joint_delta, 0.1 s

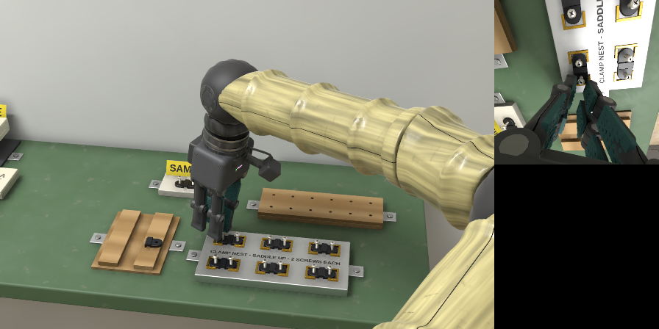R joints 104 21 73 87 -72 -70 -20, 812 63 847, 2 17 -99, -99 15 0, 13. Torso joints 496. Camera -6 -358 1533, 77 34 -54, 41 -91 0

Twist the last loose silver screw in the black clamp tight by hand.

R476499532482514453240500
